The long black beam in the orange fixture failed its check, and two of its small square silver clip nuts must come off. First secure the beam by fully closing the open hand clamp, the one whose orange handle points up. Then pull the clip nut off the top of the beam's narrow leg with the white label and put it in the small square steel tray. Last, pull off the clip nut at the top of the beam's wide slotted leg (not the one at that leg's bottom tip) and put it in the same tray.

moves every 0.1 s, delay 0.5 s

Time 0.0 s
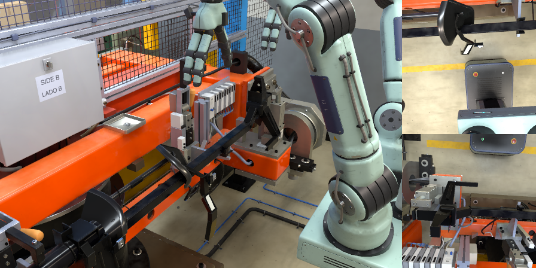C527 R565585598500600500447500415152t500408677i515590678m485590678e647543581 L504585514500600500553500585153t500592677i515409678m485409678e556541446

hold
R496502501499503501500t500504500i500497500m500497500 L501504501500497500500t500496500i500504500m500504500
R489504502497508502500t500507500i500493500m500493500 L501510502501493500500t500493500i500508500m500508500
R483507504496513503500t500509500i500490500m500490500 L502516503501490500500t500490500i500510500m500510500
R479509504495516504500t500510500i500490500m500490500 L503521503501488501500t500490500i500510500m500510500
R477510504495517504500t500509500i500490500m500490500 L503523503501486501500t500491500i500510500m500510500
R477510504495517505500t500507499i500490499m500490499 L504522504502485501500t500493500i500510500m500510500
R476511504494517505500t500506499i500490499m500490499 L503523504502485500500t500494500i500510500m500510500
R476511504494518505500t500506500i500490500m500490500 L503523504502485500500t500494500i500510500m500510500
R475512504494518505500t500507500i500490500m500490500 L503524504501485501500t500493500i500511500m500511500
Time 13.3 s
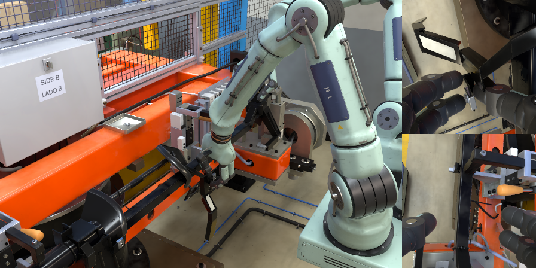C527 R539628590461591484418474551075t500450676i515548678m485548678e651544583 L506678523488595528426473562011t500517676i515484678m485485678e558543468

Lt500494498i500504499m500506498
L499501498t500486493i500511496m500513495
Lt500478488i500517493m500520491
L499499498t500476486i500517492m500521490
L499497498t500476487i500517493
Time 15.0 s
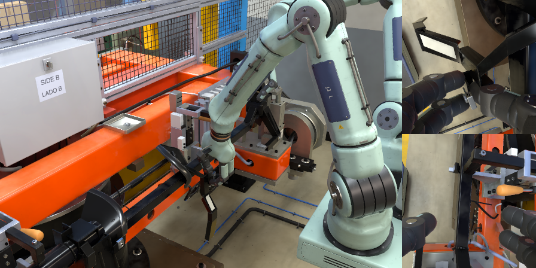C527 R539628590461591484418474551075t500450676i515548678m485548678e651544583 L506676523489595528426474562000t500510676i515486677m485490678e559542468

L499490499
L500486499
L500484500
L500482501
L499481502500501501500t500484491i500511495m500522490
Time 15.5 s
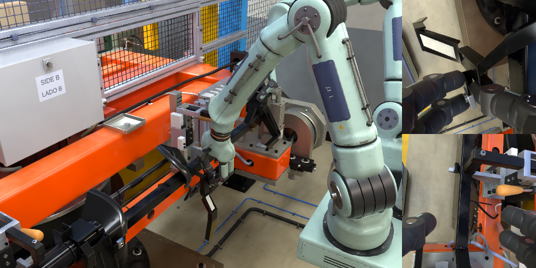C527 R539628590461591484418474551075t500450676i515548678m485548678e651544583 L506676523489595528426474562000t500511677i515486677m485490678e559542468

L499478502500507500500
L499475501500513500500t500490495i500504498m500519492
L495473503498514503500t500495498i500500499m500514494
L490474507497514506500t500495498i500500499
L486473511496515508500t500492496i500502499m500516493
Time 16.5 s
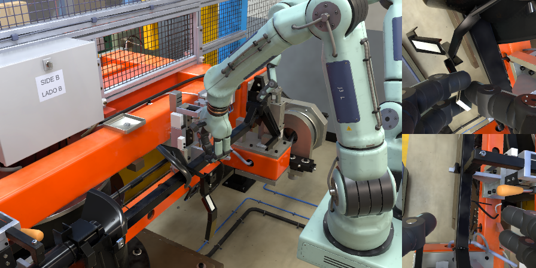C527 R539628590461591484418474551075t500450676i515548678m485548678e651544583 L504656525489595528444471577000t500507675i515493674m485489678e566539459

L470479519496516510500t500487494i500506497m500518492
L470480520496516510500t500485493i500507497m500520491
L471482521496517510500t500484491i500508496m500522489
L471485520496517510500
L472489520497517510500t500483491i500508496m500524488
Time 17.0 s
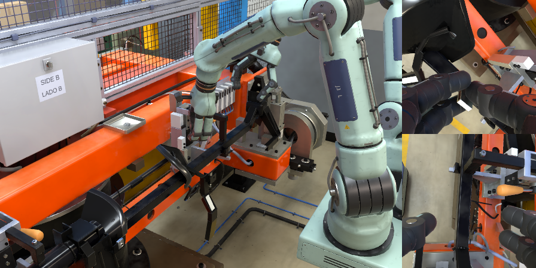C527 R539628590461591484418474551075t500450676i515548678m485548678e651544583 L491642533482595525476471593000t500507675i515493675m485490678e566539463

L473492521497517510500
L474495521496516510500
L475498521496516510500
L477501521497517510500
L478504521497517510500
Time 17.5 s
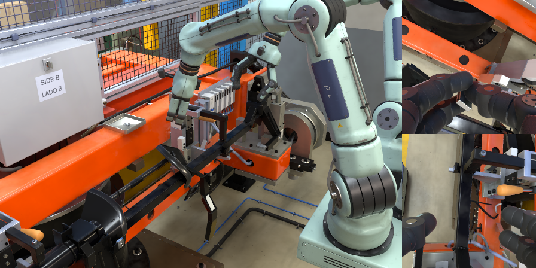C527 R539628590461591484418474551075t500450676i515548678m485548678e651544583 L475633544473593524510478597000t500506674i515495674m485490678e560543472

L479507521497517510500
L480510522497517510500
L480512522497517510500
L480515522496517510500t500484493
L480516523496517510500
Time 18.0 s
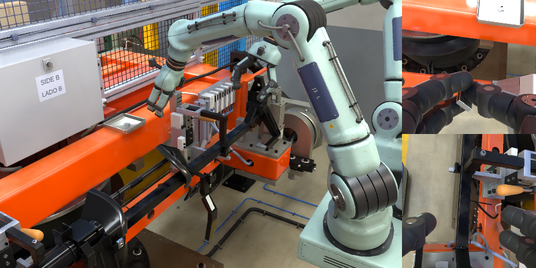C527 R539628590461591484418474551075t500450676i515548678m485548678e651544583 L461631555465590527542490590000t500506674i515496674m485490678e553549480

L480516524497516510500
L479516525497516510500
L478516526497517510500
L478517528497517510500
L478516527497515509500t500484492m500525487
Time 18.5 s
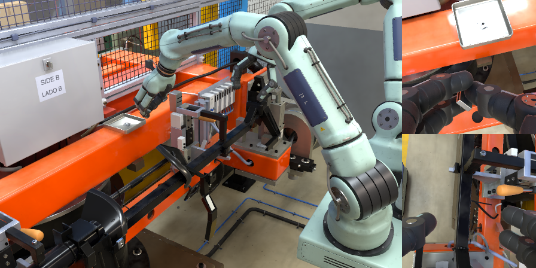C527 R539628590461591484418474551075t500450676i515548678m485548678e651544583 L450638567459586531569506573000t500506675i515496674m485490678e544556487

L482514523498512507500
L486510518499509505500
L492505510500505503500
hold
Lt500489495i500504498m500522489
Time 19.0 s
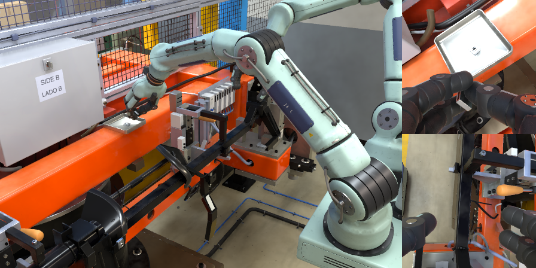C527 R539628590461591484418474551075t500450676i515548678m485548678e651544583 L438646580455581538584524548000t500506675i515495674m485490678e534569494

Lt500495498i500500501m500518492
Lt500497499i500498501m500516493
hold
Lm500515493
L501499499
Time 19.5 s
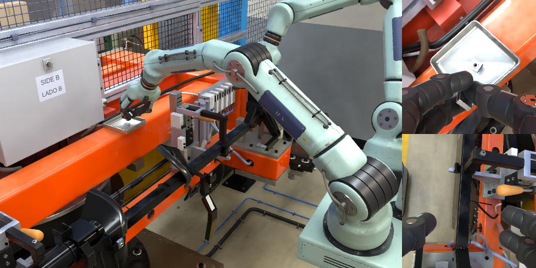C527 R539628590461591484418474551075t500450676i515548678m485548678e651544583 L433650587455579541588530538000t500506675i515495674m485490678e527578498

hold
hold
hold
L495502506501501503500
L489503514502503506500
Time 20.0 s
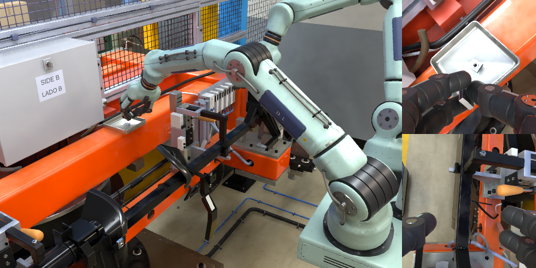C527 R539628590461591484418474551075t500450676i515548678m485548678e651544583 L433650587455579542587530538000t500508676i515493675m485491678e528578498

L484507520502505508500
L480509523503505510500t500494497i500501499m500515492
L479512525503505511500t500491496i500503499m500517492
L479513525504505511500t500489495i500505498m500519490
L483516521503504509500t500487493i500506497m500521489
L487516515502503507500t500489495i500505498m500517492
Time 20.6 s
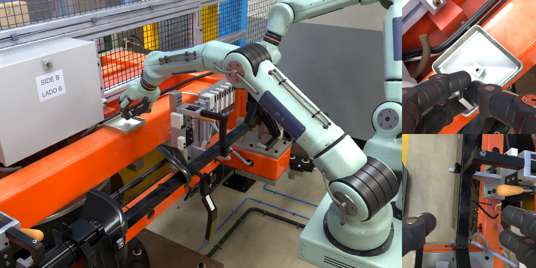C527 R539628590461591484418474551075t500450676i515548678m485548678e651544583 L431650589452576543587533537000t500508676i515493675m485491678e527579499

L493514509502502504500t500497499i500501500m500506498
L496510504t500501500i500498500m500499500
L498505502t500501500i500498500
Lt500501500i500498500m500500499
L500499500t500501500i500498501m500500499
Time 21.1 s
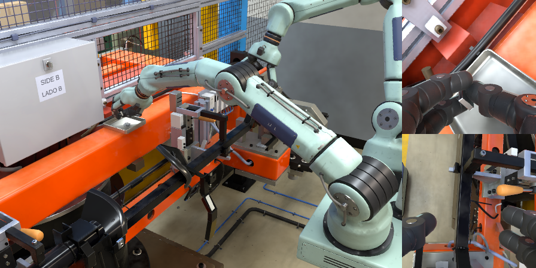C527 R539628590461591484418474551075t500450676i515548678m485548678e651544583 L420656601444566551583547531000t500508675i515495674m485491678e522594505

L500497499t500503500i500496501m500498500
Lt500509500i500491502m500493500
Lt500510500i500490502m500492499
Lt500507500i500492502m500495499
Lt500502500m500498500
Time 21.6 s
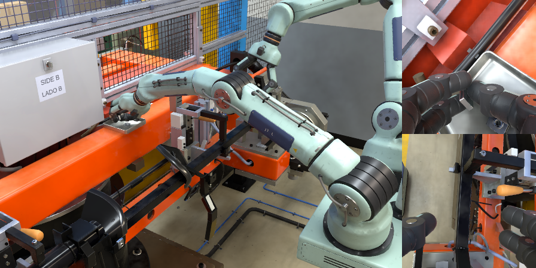C527 R539628590461591484418474551075t500450676i515548678m485548678e651544583 L418661604443563553582549530000t500510676i515494674m485488679e520600507

Li500498501
hold
L503494498t500504500i500496500m500497500
L507484493501498499500i500496500
L512474485502495496500m500497500
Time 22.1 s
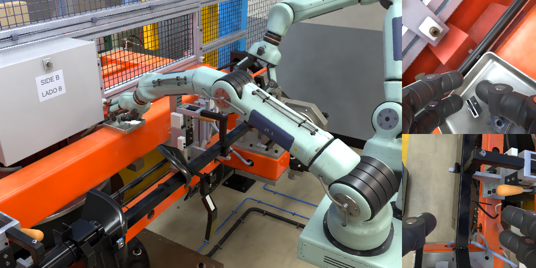C527 R539628590461591484418474551075t500450676i515548678m485548678e651544583 L418660604443563553582549530015t500520676i515484677m485481678e520599507

L516470475504492494500
L517472464505489492500
L517477456505487490500
L517482452506486489500
L515488450506486489500
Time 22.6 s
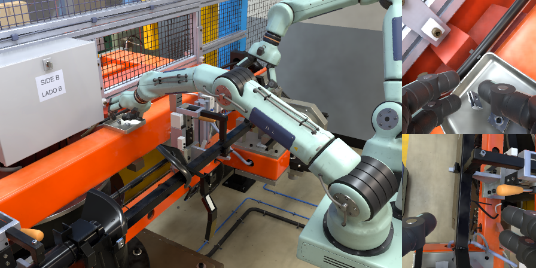C527 R539628590461591484418474551075t500450676i515548678m485548678e651544583 L419658603443563552582548531021t500523676i515479677m485479678e521595506

L514493449506486489500
L512496448506486488500
L512498448506486488500
L511500448506486489500
L511501448506486489500
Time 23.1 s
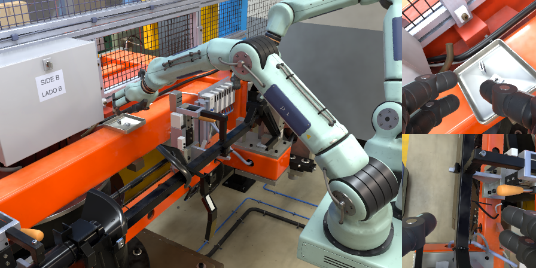C527 R539628590461591484418474551075t500450676i515548678m485548678e651544583 L428644584442566548579532552024t500524676i515478678m485478678e532571495

L510501448506486488500
L510501447506486488500e507485466
L509500447506486489500e507486466
L510500447506486489500e509488467
L510499447506486488500e509489467
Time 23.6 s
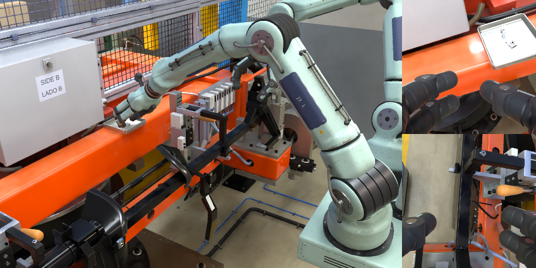C527 R539628590461591484418474551075t500450676i515548678m485548678e651544583 L436642556444571542567510573024t500524676i515478678m485478678e540556479

L510499447506486488500e509491467
L509498447506486489500e510492467
L509499446506486489500e510493467
L509498446506486489500e510494467
L509498446506486489500e510496468
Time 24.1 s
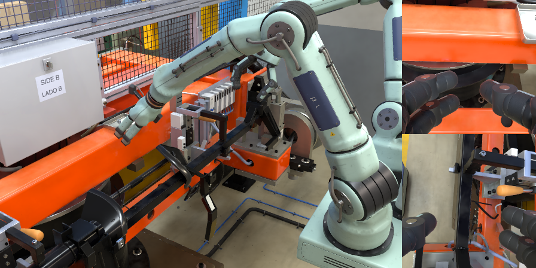C527 R539628590461591484418474551075t500450676i515548678m485548678e651544583 L442643529448577538546488588024t500524676i515478678m485478678e545547461

L509497446506486489500e511498469
L508497446506486489500e511499470
L508497446506486489500
L508497446506486489500
L508498446506486489500
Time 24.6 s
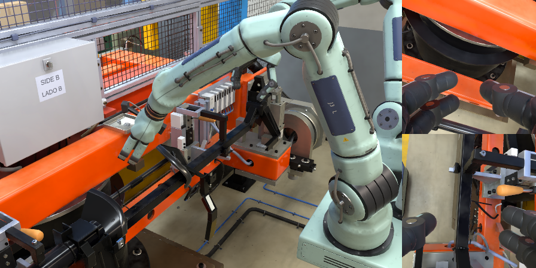C527 R539628590461591484418474551075t500450676i515548678m485548678e651544583 L448642500454582535518470594024t500524676i515478678m485478678e551543443

L506501446506486488500
L505503446506486489500
L503507448506486489500
L501512448507486489500
L498520453506487490500
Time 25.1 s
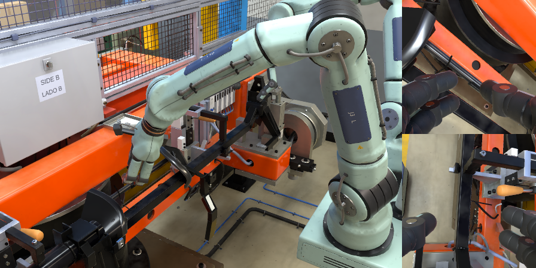C527 R539628590461591484418474551075t500450676i515548678m485548678e651544583 L453641472461585535487458590024t500524676i515478678m485478678e558542427

L494527460505489491500
L492529471504492493500
L491526483502495496500
L493518492501497498500
L497508497
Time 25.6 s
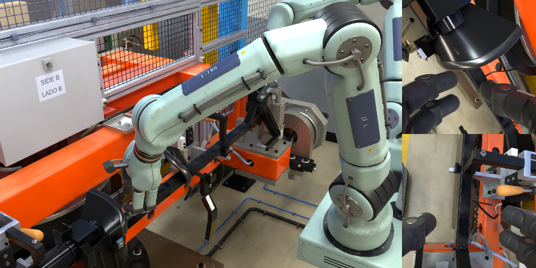C527 R539628590461591484418474551075t500450676i515548678m485548678e651544583 L457643444469588537456452576024t500524676i515478678m485478678e558543421

hold
hold
hold
L498507501
L497513502
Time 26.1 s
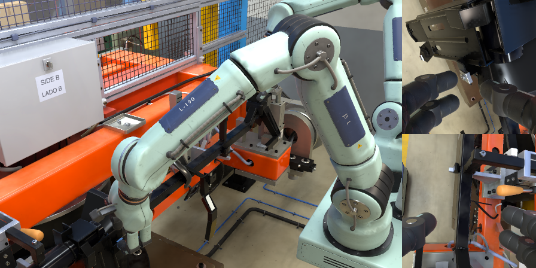C527 R539628590461591484418474551075t500450676i515548678m485548678e651544583 L453656430474588539442453566024t500524676i515478678m485477678e544549427

L496515503
L497513502
L498512502
L497511502
L497510501
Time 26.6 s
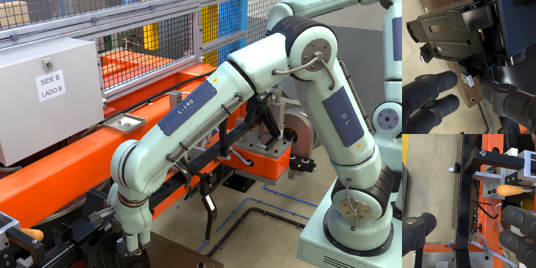C527 R539628590461591484418474551075t500450676i515548678m485548678e651544583 L453658430474588539441453566024t500524676i515478678m485477678e542549428

L498509501t500501501m500502500
L499511502t500502501i500504500m500505500
L499513502
L498510503m500505500
L497506504t500503502i500504501m500505500
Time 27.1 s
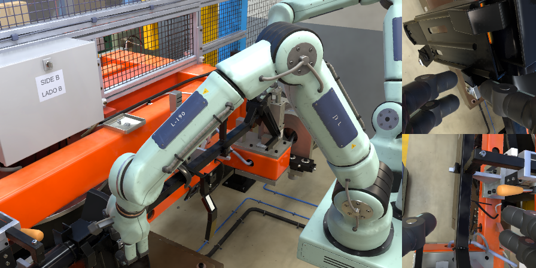C527 R539628590461591484418474551075t500450676i515548678m485548678e651544583 L451665431474588539441453566023t500523676i515478678m485477678e537552429

L496504505m500505500
L495502505t500504502i500504500m500505500
L496501505i500506500m500505500
L496500505i500506500m500505500
Li500501499m500505500
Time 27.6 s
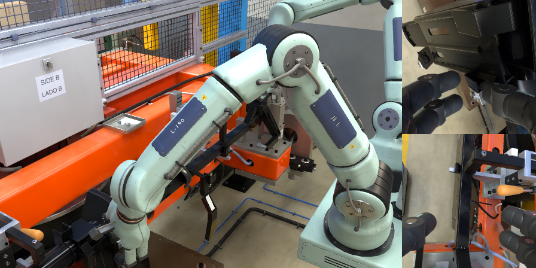C527 R540628590461591484418474551075t500450676i515548678m485548678e651544583 L451667431473588540442452566018t500522675i515481678m485482678e536553429

L497500504t500497499i500508496m500505497
L497498504t500488496i500515493m500511494
L498497503499500499500t500481492i500521491m500515492
L498495503i500522490
L499494503499501500500
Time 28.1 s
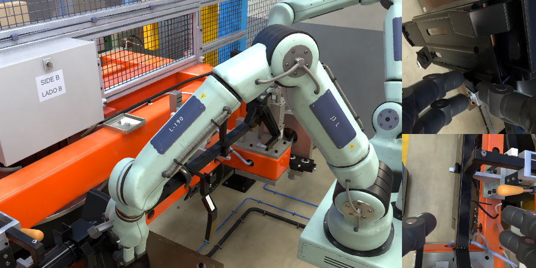C527 R540628590461591484418474551075t500450676i515548678m485548678e651544583 L451667432473588539442453566009t500519674i515485679m485490678e536553430

L499492503498501499500
L499491503498501499500m500513494
R501500501 L499490503497501499500
L499489503497501499500
hold
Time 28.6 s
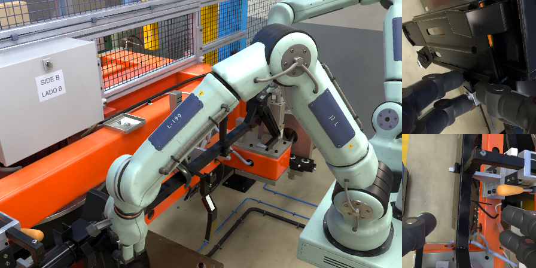C527 R539628590461591484418474552075t500450676i515548678m485548678e651544583 L450666432474589538441454566005t500516674i515485678m485494676e536553431

hold
hold
L498493502498501499500
L498491503495502496500
L498488503492504494500
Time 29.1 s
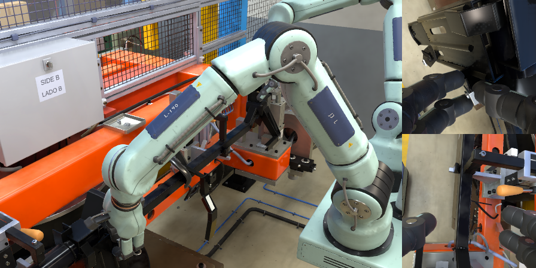C527 R539628590461591484418474551075t500450676i515548678m485548678e651544583 L450664432478592533439461569002t500515674i515486678m485494676e536552434

L498486503490507493500
L497486504489508493500
L496486504489508493500t500482491i500517493m500514494
L497483503492510495500i500513495m500515493
L498480502496512498500t500489495i500510496m500513494
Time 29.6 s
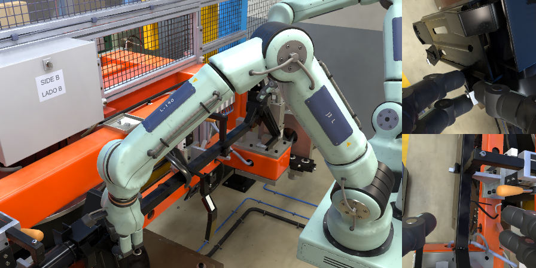C527 R539628590461591484418474551075t500450676i515548678m485548678e651544583 L450664432482594530438466571002t500515674i515486678m485494676e535552436

L499477500498514499500i500510496
L500478500499513500500t500509506i500493505m500495504
L500488501500507500500t500506505i500495504
Lt500504504i500496503m500495502
Lt500498501
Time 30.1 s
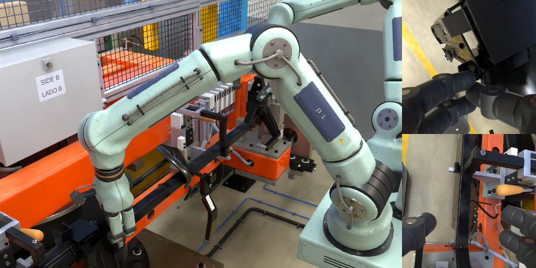C527 R539628590461591484418474552075t500450676i515548678m485548678e651544583 L449656433497599514446486583000t500508671i515498673m485499675e531555445

L500501500501499501500t500500501i500493500m500493500
L502502499503497502500t500505500i500490500m500490500
L503505497506494503500t500509500i500488500m500488500
L504508495508492505500t500510500i500489501m500488501
L505510495510491506500m500492500
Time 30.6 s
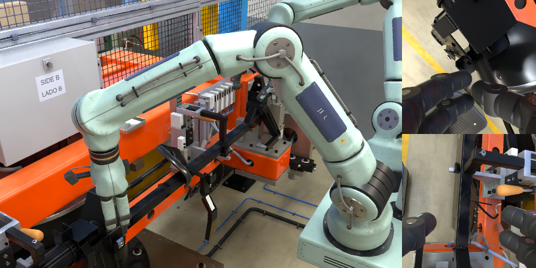C527 R539628590461591484418474551075t500450676i515548678m485548678e651544583 L449649433499599513460488591000t500514676i515494677m485495678e532554443

L506510495511490506500m500496500
R500500500 L505510495511490506500i500498500
L505510496510490506500
L505510496509491506500
L504508497508492505500
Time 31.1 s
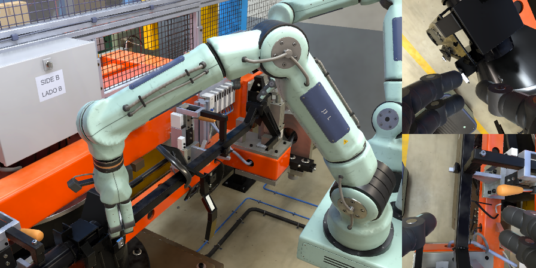C527 R539628590461591484418474551075t500450676i515548678m485548678e651544583 L450651432494598520454479586017t500521677i515482678m485482678e535552440

L503506497506494503500
L501502498503497502500
hold
hold
hold
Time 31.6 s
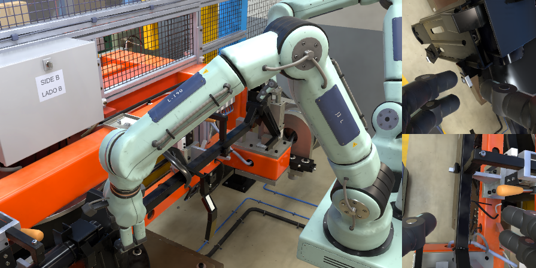C527 R539628590461591484418474551075t500450676i515548678m485548678e651544583 L452656431478591535444459572024t500524677i515478678m485478678e541549430

L499506501
L498511502
L497513503
L497511503
L497511502
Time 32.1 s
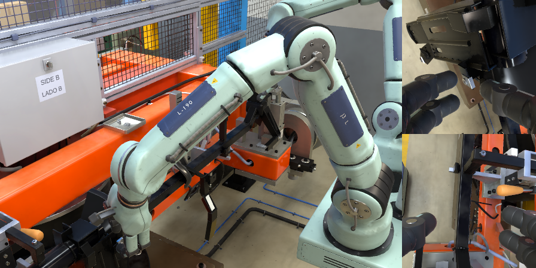C527 R539628590461591484418474551075t500450676i515548678m485548678e651544583 L453658430473588539441453566024t500524677i515477678m485478678e543549428

L497511502
L497510501
L498510502t500501500i500502500m500501500
L499511501i500505500m500505500
L498512502t500502501i500505500
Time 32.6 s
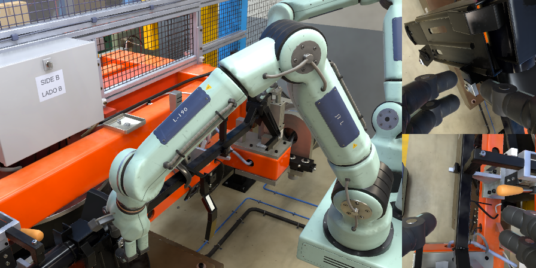C527 R539628590461591484418474551075t500450676i515548678m485548678e651544583 L452662431474588539441453566024t500524677i515477678m485478678e539551429

L498509502i500505500m500505500
L497506503t500504502i500505500m500505500
L496504504i500505500m500505500
L495502505t500504502i500505500m500505500
L495501505i500506500m500505500
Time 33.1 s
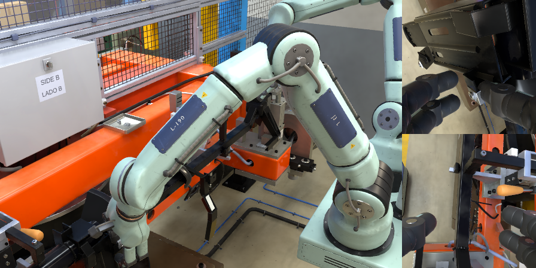C527 R540628590461591484418474551075t500450676i515548678m485548678e651544583 L451667431473588539442453566020t500521675i515479678m485479678e536553430

L495500505499500498500i500501499m500505500
L495499505497500498500m500505500
L495499505496500497500t500497499i500510496m500505497
L495498505495501496500t500489496i500518493m500511494
L495496505495501495500t500482492i500524490m500516491
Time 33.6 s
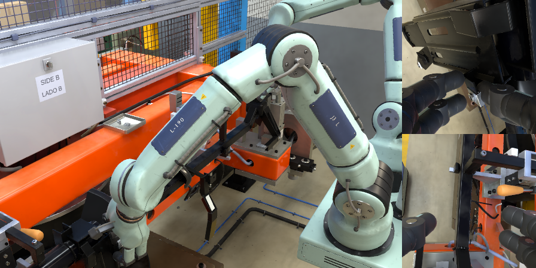C527 R540628590461591484418474551075t500450676i515548678m485548678e651544583 L451667432473588539442452566011t500519674i515486679m485487678e536553430

L496494505494501495500m500514493
L496493504494500496500t500485493i500525489
L496493504496500497500
L497494503498501499500m500514493
hold
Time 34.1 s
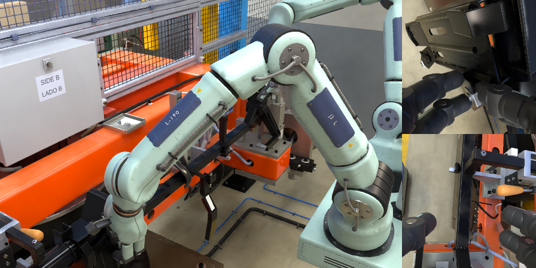C527 R540628590461591484418474551075t500450676i515548678m485548678e651544583 L450666432477591535440458568005t500516674i515485679m485493677e535553433

hold
L497493503500502501500
L497490503499503500500
L497488503497504499500
L496488503496504498500
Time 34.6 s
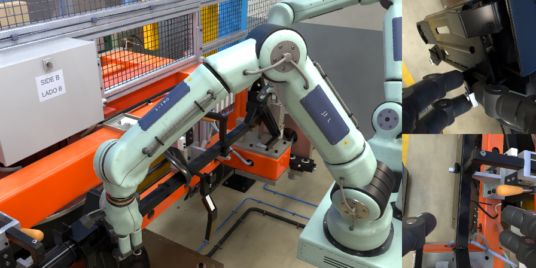C527 R539628590461591484418474551075t500450676i515548678m485548678e651544583 L450666432484595528437468571002t500514674i515485679m485493676e533554438

L497492504497503498500
Lm500512495
hold
hold
L497493504498503500500
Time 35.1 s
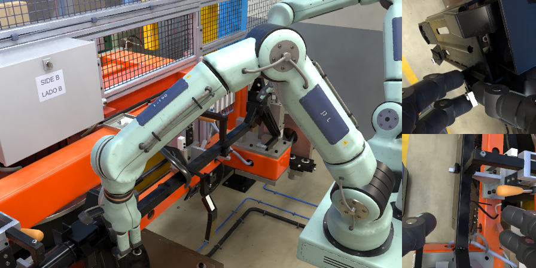C527 R539628590461591484418474551075t500450676i515548678m485548678e651544583 L450664432486596526439471574002t500514674i515486679m485494676e533554439

L497491504496504498500
L497490504495505497500
L498491505495506497500i500521490
L498492504496507498500i500518491m500514493
L499489504498507499500
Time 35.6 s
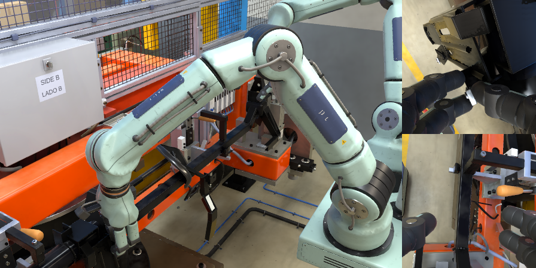C527 R539628590461591484418474551075t500450676i515548678m485548678e651544583 L450663432489597523439475576001t500514674i515486679m485494676e532554441

L499487504498509499500
L499489501498510499500t500490496i500509497m500515493
L498488500499510499500t500495498i500505499m500512495
L500485499500509500500t500495499
L500480499500511500500t500494498i500505498
